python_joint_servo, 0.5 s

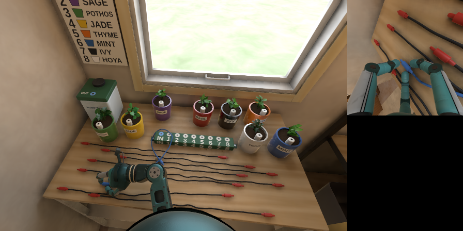R joints -20 -4 107 80 -75 106, 324 304 21, -4 69 -72, 4 -72 -69, 26, tips 0 -23 152, 18 10 152, -18 10 153. Torso joints 580. Base. Head 6 48. Camera 108 8 713, 66 8 -75, 11 -99 0
arm.servo_j([-0.350, -0.070, 1.873, 1.396, -1.314, 1.842])
arm.gripper.move(0.026)
arm.move_thumb(0.000, -0.023, 0.152)
arm.move_index(0.018, 0.010, 0.152)
arm.move_middle(-0.018, 0.010, 0.153)
torso.move(0.580)
base.move(0.000, 0.000, 0.000)
head.move(0.113, 0.845)

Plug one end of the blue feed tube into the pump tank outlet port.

arm.servo_j([-0.374, -0.071, 1.842, 1.395, -1.278, 1.818])
arm.gripper.move(0.028)
arm.move_thumb(0.000, -0.021, 0.152)
arm.move_index(0.017, 0.010, 0.153)
